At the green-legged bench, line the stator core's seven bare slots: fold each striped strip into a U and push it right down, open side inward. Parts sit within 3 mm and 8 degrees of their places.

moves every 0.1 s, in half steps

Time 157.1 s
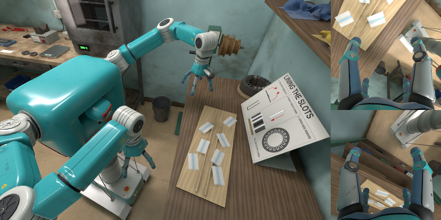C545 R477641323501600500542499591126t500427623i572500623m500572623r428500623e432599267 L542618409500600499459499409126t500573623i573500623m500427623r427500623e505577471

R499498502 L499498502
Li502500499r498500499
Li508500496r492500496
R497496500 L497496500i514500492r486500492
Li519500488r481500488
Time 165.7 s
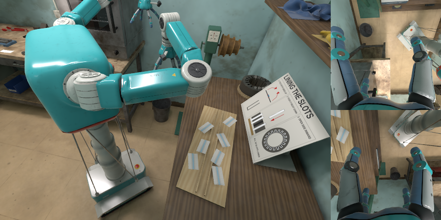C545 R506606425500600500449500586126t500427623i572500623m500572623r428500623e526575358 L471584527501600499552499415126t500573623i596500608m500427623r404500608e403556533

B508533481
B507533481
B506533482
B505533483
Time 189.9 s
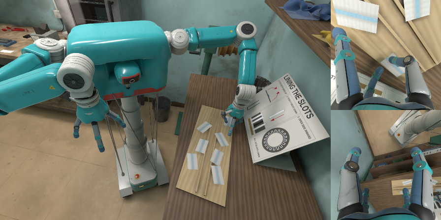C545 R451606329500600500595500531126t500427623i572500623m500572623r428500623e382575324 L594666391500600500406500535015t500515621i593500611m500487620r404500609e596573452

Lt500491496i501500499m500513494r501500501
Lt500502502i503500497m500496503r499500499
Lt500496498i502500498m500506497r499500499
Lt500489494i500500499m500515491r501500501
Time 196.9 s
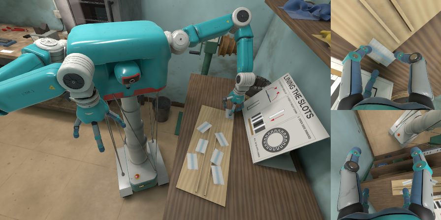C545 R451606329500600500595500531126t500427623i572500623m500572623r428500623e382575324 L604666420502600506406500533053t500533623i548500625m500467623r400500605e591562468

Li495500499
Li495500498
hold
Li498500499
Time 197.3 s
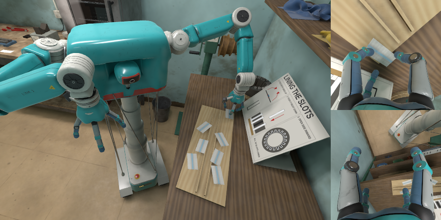C545 R451606329500600500595500531126t500427623i572500623m500572623r428500623e382575324 L604666420502600506406500533053t500533623i542500623m500467623r400500605e591562468

hold
hold
L502508510492496504500r499500499
L506516518483492504500
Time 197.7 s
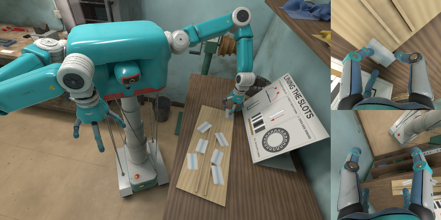C545 R451607329500600500595500531126t500427623i572500623m500572623r428500623e382575324 L604667421501600502405500531053t500533623i542500623m500467623r399500604e591562468

L506518524479490506500
L505518519479490506500
L504520514479494506500
L502522507482498506500
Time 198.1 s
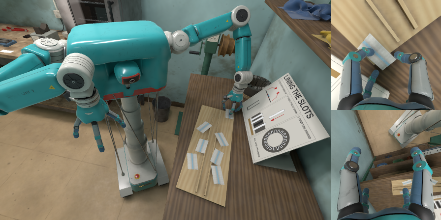C545 R451606329501600500595500531126t500427623i572500623m500572623r428500623e382575324 L606672424497599487403500526053t500533623i542500623m500467623r399500604e590561471

L500520503489500504500
L499516502
hold
L500506503
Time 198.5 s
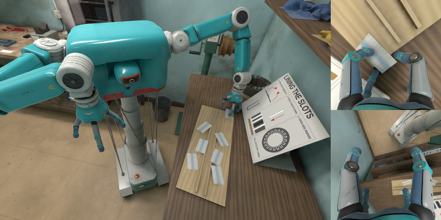C545 R451606329501600500595500531126t500427623i572500623m500572623r428500623e382575324 L605674424496598483403500526053t500533623i542500622m500467623r399500604e591562470

L500506503503500500500
hold
hold
Lt500491500m500506500
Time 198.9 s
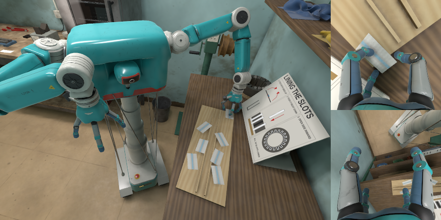C545 R451606329501600500595500531126t500427623i572500623m500572623r428500623e382575324 L606674424496598483404501526052t500533623i542500622m500467623r399500604e591562470

Lm500505501
Lt500491500m500506501
Lt500490499m500506500
Lt500490499m500508499
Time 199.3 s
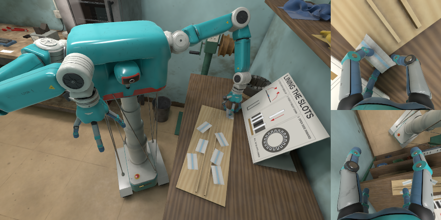C545 R451606329501600500595500531126t500427623i572500623m500572623r428500623e382575324 L606674424496598483403501526036t500522623i542500622m500473624r399500604e591562470

Lt500489498m500508498
Lt500492498m500505499
Lt500498499
Lt500506500i499501501m500501500
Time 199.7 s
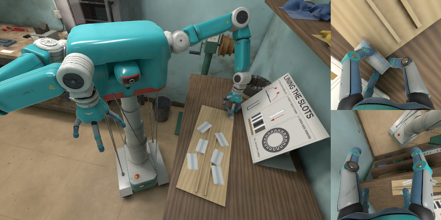C545 R451606329501600500595500531126t500427623i572500623m500572623r428500623e382575324 L606674424496598483404501526024t500515622i542500622m500477624r399500604e591562470

hold
hold
hold
hold
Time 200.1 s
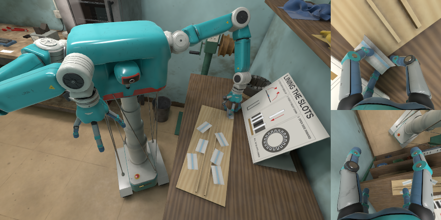C545 R451606329501600500595500531126t500427623i572500623m500572623r428500623e382575324 L606674424496598483404501526030t500520622i542500622m500477624r399500604e591562470

hold
L497500500513500497500
L498494499524500494500
L498492499529500493500
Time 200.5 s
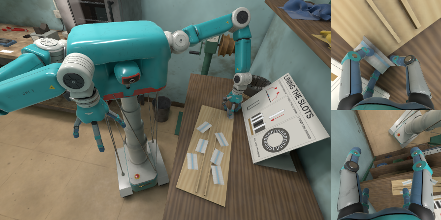C545 R451606329501600500595500531126t500427623i572500623m500572623r428500623e382575324 L605673424498599490403501526030t500521622i542500622m500477624r399500604e591562470

L498492499529500493500
L498490499528500492500
L500490500526500493500
L500492500524500494500t500501501m500502499
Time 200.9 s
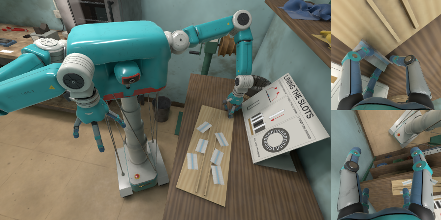C545 R451606329500600500595500531126t500427623i572500623m500572623r428500623e382575324 L605671423502600508403500526030t500521622i542500623m500477624r399500604e592564467

L500494500518500494500t500502502m500503499
L502498501511500496500m500505499
Lm500505499
L502500504t500499499m500505498
